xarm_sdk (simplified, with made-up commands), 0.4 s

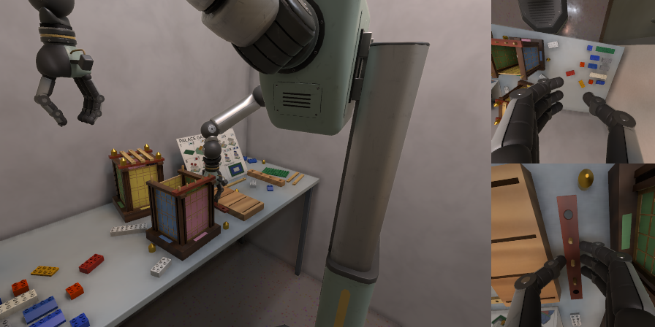R 460 -163 67, -1 1 -100, 25 97 0, 20, tips 0 -20 145, 23 18 146, 0 18 147, -23 18 146. L 500 318 492, 1 -1 -100, 13 99 -1, 31, tips 0 25 145, 23 -23 147, 0 -23 147, -23 -24 147. Base. Camera -96 644 604, 42 -84 -34, -89 -46 4
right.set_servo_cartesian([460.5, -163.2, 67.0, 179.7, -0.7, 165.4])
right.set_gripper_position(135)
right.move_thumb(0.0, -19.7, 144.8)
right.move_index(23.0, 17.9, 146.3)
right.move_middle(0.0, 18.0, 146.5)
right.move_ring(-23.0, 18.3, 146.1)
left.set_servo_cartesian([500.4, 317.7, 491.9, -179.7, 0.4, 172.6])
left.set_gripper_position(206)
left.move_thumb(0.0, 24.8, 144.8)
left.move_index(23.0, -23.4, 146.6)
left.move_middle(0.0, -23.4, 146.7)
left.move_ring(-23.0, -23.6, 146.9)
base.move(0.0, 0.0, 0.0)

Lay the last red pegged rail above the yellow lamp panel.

right.set_servo_cartesian([465.8, -160.7, 140.8, 179.7, -0.5, 179.9])
right.set_gripper_position(34)
right.move_thumb(0.0, -14.5, 143.3)
right.move_index(23.0, 15.4, 145.5)
right.move_middle(0.0, 15.4, 145.7)
right.move_ring(-23.0, 15.4, 145.2)
left.set_servo_cartesian([500.3, 317.6, 492.0, -179.7, 0.4, 172.6])
left.set_gripper_position(204)
left.move_thumb(0.0, 25.6, 144.7)
left.move_index(23.0, -22.9, 146.5)
left.move_middle(0.0, -22.8, 146.7)
left.move_ring(-23.0, -23.7, 146.9)
base.move(-0.1, -0.1, 0.0)
